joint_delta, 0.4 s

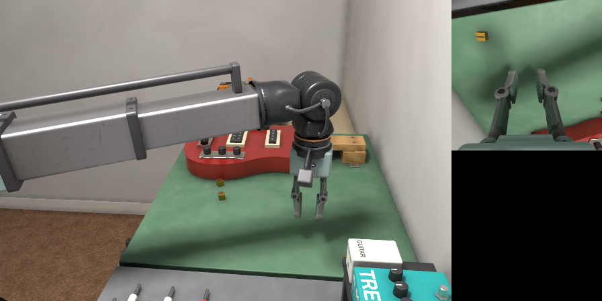R joints 69 93 169 169 0 -94 116, 332 -744 82, 0 0 -100, 10 100 0, 26. Torso joints 621. Base. Camera -322 -708 526, 88 16 -44, 16 -99 -5

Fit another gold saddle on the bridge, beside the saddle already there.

R550484524524498520533500
